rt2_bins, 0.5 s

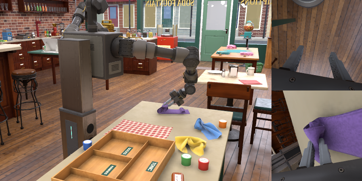R 396 -344 50, -33 70 -64, 27 -58 -77, 11. L 412 237 248, 0 0 -100, -7 100 0, 59. Base. Camera -1203 -1214 657, 79 56 -26, 58 -82 0

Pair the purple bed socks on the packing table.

0 134 121 121 139 133 147 236 128 128 128 128 128 128 119 128 128 128
